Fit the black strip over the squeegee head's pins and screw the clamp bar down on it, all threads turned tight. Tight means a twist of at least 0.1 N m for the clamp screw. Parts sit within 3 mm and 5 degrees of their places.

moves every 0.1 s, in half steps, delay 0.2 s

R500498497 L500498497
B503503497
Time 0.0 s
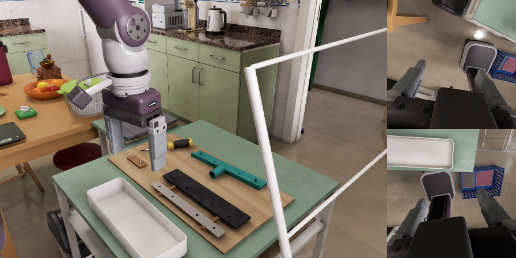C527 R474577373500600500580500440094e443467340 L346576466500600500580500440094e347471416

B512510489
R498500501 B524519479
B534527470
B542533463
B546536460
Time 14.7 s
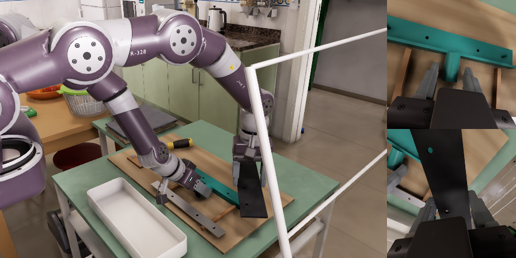C527 R537627421499600500600501493062e489527394 L506650442556576534565486425047e435548424

L474452491
L451436494497496503500
L425432508494492505500
L402446530491488511500
R494498502 L388462550486484514500
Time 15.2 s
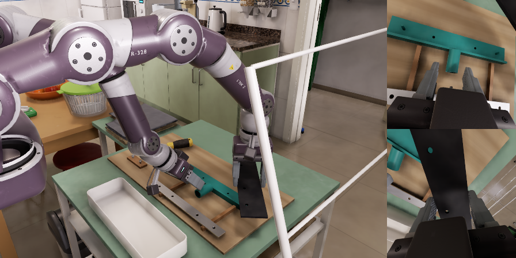C527 R537627421499600500600501493062e489526394 L499639441554577533566485426047e437535423

R482500507500490497500 L381472557483482517500
R466504510500478497500 L380474559483482517500
R450506515500466500500 L378474557484480516500
R439510517500458500500 L377474556484480516500
R436512520500456500500 L377474556484482516500
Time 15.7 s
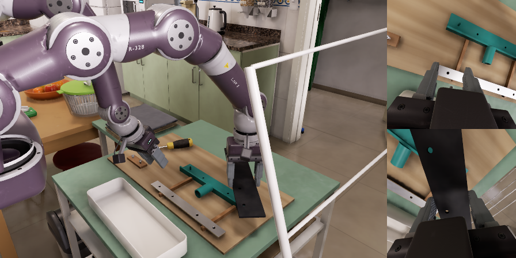C527 R532628423500600500600500504062e488525395 L470630454540587528577485439047e429514434

R434510521500454500500 L377474556483482517500
R434510521501454502500 L379474554483482517500
R433514520501454502500 L379474554483480517500
R439516520500456500500 L380474553484480516500
R446520516500462500500 L382474555484482516500
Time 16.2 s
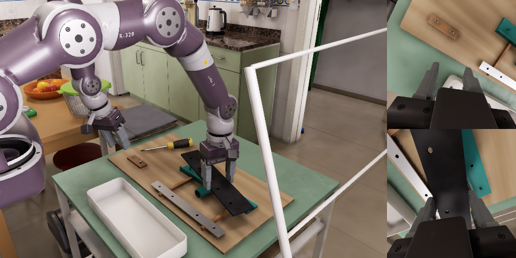C527 R516632429500600500589500546062e482520401 L439623469523595519588488454047e414501450

R464526510500476500500 L379472554483482517500
R483528504500490500500e499514508 L382474552484482516500e417476541
R494518499 L389476548486484514500e424482537
L398478543486486512500e441486542
R500498500 L420484533489488512500e457490533
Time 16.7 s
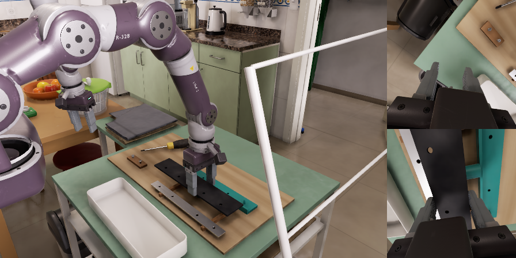C527 R506639432500600500576500565062e478523407 L409615484507599507595495470047e393492463

L444490523492492509500
L471494512497496505500
R500496497 L490496503
hold
hold
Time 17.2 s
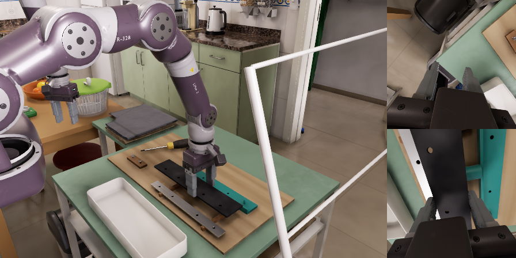C527 R506639432500600500576500565062e478523407 L393612490501600500598499478047e382489470

hold
hold
L499500498
L500500497
hold
hold
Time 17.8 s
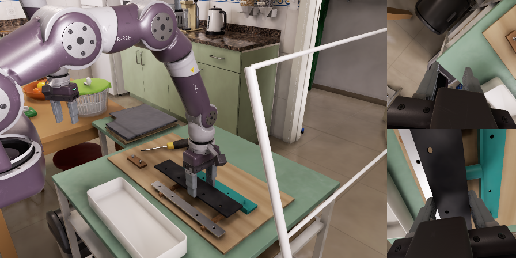C527 R506639432500600500576500565062e478523407 L393612491500600500598500478047e382489470

hold
R516500513
R534502531502500499500
R550504544503500497500
R559506552505500496500
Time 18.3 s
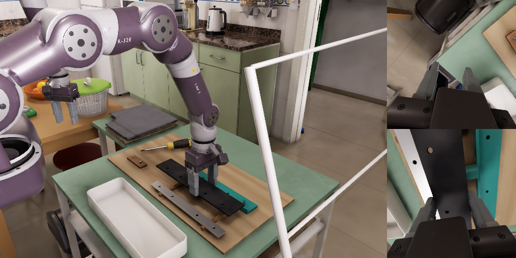C527 R508639434500600500576500565062e478524407 L394612490500600500598500478047e382490470

R560506554506500495500
R554506549
R538512533505502496500
R523520518
R508522506
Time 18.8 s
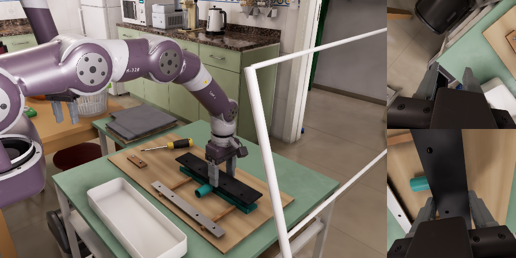C527 R523641447503600502576497565062e480540409 L394613490500600500598500478047e382490470

R501518502
R499514498
R499510498
hold
R499500498
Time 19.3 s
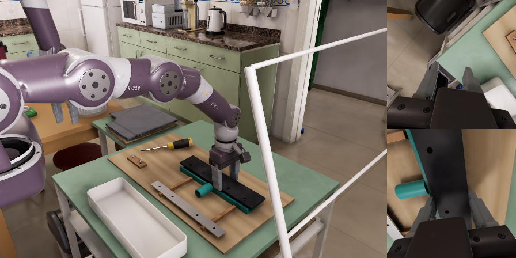C527 R525647449504600503576495565062e480551408 L394613490500600500598500478047e382490470

hold
hold
R499498498500500500510
R499498498500500500508
R497498497
hold
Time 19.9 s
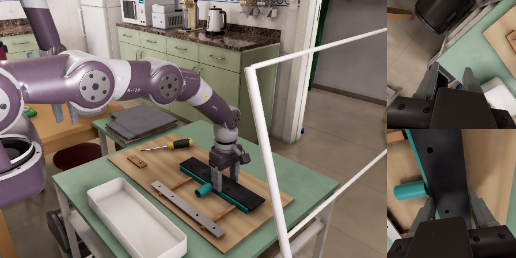C527 R525648449504600503576495565072e480552408 L394613490500600500598500478047e382490470

R497494497
R497474497
R492454491
R470454468498498501500
R444466440497498503500
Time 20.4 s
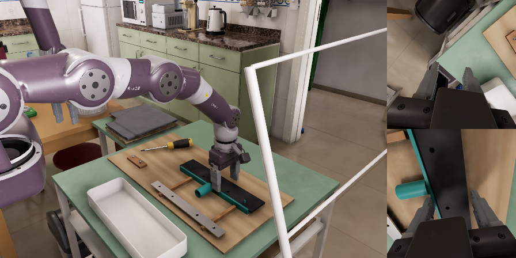C527 R525646449504600503576495565070e480549408 L394613490500600500598500478047e382490470

R428478420497500503500 L499498498
R423490414497500505500
R425496417497500505500
R433496426497500505500
R446496441
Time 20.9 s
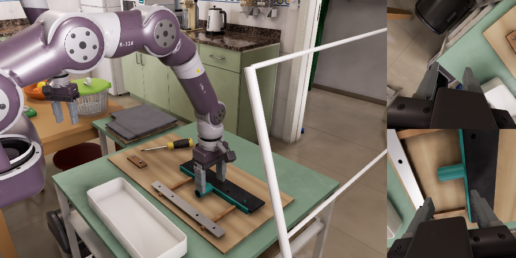C527 R511638434502600502576497565070e479524406 L394613491500600500598500478047e382490470

R463498458
R481500477
R494500492498500501500
hold
hold
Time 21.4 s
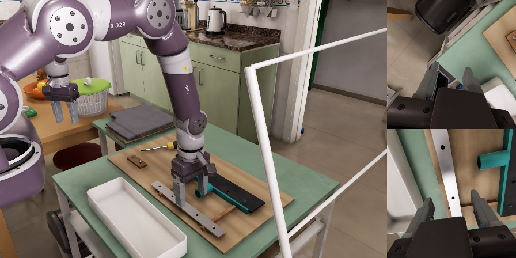C527 R499638421500600501576499565070e478517403 L394613490500600500598500478047e382490470

R499514498500500500472
R500530500
R500540500
R500540500
R499534498
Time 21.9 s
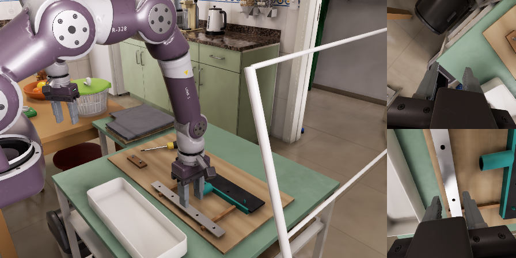C527 R499642421500600500576500565042e478520404 L394613490500600500598500478047e382490470

R497524500
R499512498
hold
hold
hold
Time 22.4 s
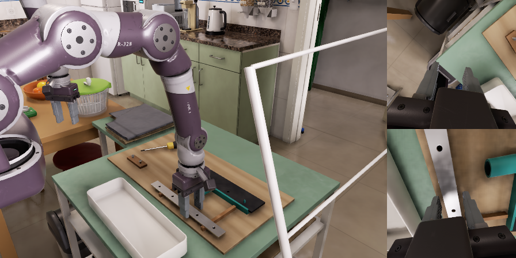C527 R499650421500600500576500565042e479528405 L394613491500600500598500478047e382490470

R499498498500500500460
R499498498500500500460
R499500498500500500473
hold
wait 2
R500488500
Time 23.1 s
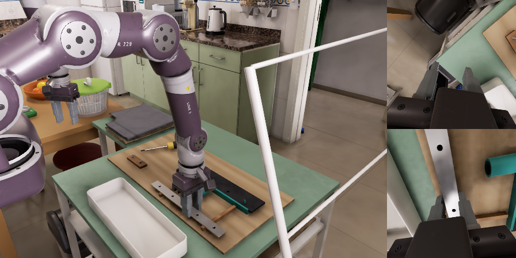C527 R499650421500600500576500565027e479528405 L394613491500600500598500478047e382490470

R501470502
R512458514
R527460535
R539470550
R545482557
R541490552
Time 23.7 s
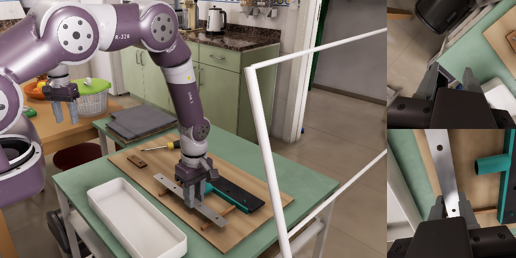C527 R502643425500600500576500565027e479523405 L394613490500600500598500478047e382490470

R531494540
R516494523
R506496508
hold
hold
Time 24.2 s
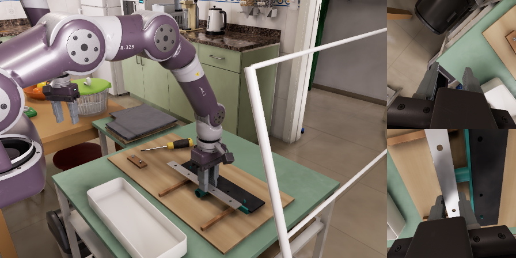C527 R511640436499600500576501565027e479528408 L394613491500600500598500478047e382490470

hold
hold
R516500513
R533504530
R546506540500502497500
R547510541
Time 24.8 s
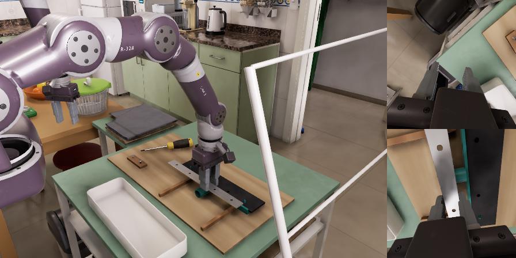C527 R513640438500600500576500565027e479530408 L394613491500600500598500478047e382490470

R533516530
R516522513
R505520503
R500516500
R500512500
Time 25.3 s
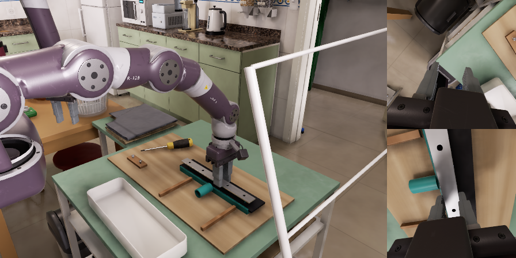C527 R522644446500600500576500565027e480546409 L394613491500600500598500478047e382490470

R499510498
R499506498
hold
hold
R497498497500500500510
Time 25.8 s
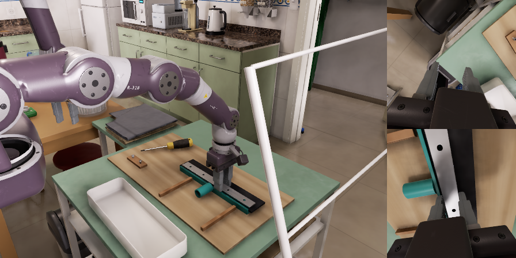C527 R522648447501600500576500565027e480551408 L394613491500600500598500478047e382490470

R497498497500500500509
hold
hold
R499494498
R497472500500498500500
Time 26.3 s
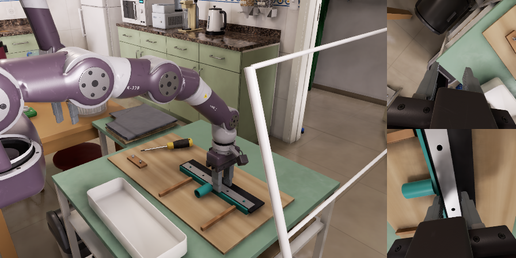C527 R522648447501600500576500565036e480551408 L394613491500600500598500478047e382490470

R490452503500494500500
R458454522500480500500
R424470540500462500500
R405484551498452501500
R397494555500446503500
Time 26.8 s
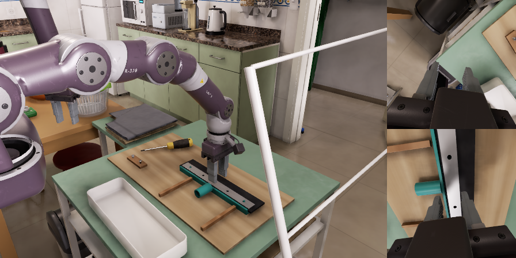C527 R516641450501600500569499572036e478541411 L394613490500600500598500478047e382490470

R394498554501444502500
R396498556501444502500
R394498557500444503500
R396500556498446501500
R396500556500446500500
